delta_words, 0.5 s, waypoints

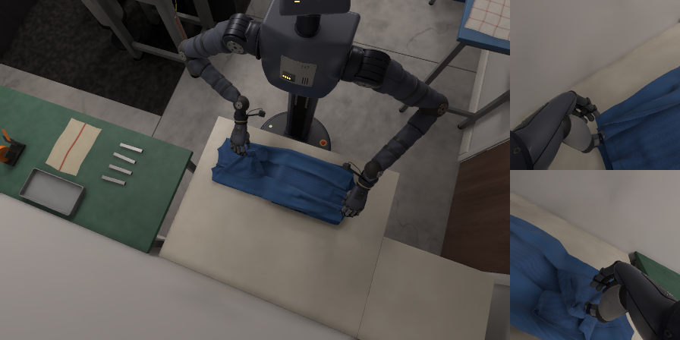R -139 1305 455, 15 94 -30, -32 -24 -91, 29, tips 15 25 124, 21 69 126, 4 69 125, -13 69 121, -28 71 109. L 290 1293 177, -24 96 -17, 33 24 91, 28, tips 15 -26 124, 21 -68 125, 4 -68 125, -13 -69 122, -28 -71 109. Base. Camera 2196, -7 96 26, 100 8 0

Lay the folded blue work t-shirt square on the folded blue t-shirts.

R left 49 up 80 away 27 tipaway 9 ccw 24 tipleft 3t500500500i500500500m500501500r500500500l499500500 L left 21 up 90 away 10 tipaway 6 cw 19 tipright 9 close 1t500500500i500500500m500500500r500500500l500500500 B499500499
